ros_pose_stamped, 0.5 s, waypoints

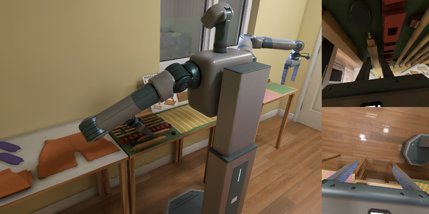R 84 -821 1068, 0 0 -100, 0 100 0, 128. L 376 181 808, -2 -70 -71, 100 -2 0, 32. Base. Camera -695 867 1622, 73 -52 -44, -57 -82 2
right_pose: {position: {x: 0.0839, y: -0.8213, z: 1.0685}, orientation: {x: 0.000, y: -1.000, z: -0.001, w: 0.001}}
right_gripper: {position: 0.1280}
left_pose: {position: {x: 0.3758, y: 0.1812, z: 0.8076}, orientation: {x: 0.661, y: 0.647, z: -0.272, w: 0.266}}
left_gripper: {position: 0.0318}
base: {forward: 0.0000, left: 0.0000, turn_left: 0.000}

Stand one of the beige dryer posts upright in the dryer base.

right_pose: {position: {x: 0.0836, y: -0.8213, z: 1.0684}, orientation: {x: 0.000, y: -1.000, z: -0.001, w: 0.000}}
left_pose: {position: {x: 0.3761, y: 0.1796, z: 0.8016}, orientation: {x: 0.663, y: 0.646, z: -0.270, w: 0.265}}
base: {forward: -0.0002, left: 0.0002, turn_left: 0.000}
